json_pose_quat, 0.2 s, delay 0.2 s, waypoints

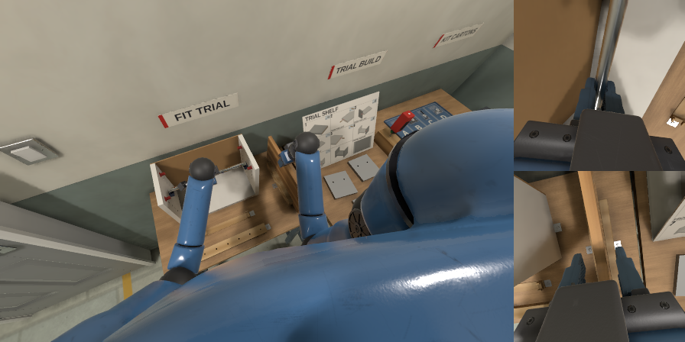R 456 -319 192, 34 0 -94, 0 -100 0, 45. L 529 2 173, 42 0 -91, -91 0 -42, 15. Base. Camera 92 -27 891, 46 -20 -87, -40 -92 0
{"right": {"position": [0.456, -0.319, 0.192], "rotation": [0.001, 0.985, 0.000, 0.173], "gripper": 0.045}, "left": {"position": [0.529, 0.002, 0.173], "rotation": [0.153, -0.691, 0.689, -0.155], "gripper": 0.015}, "base": [0.000, 0.000, 0.000]}

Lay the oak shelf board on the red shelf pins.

{"right": {"position": [0.456, -0.319, 0.174], "rotation": [0.000, 0.985, -0.002, 0.173]}, "left": {"position": [0.529, 0.001, 0.170], "rotation": [0.157, -0.690, 0.690, -0.154], "gripper": 0.000}, "base": [0.000, 0.000, 0.001]}
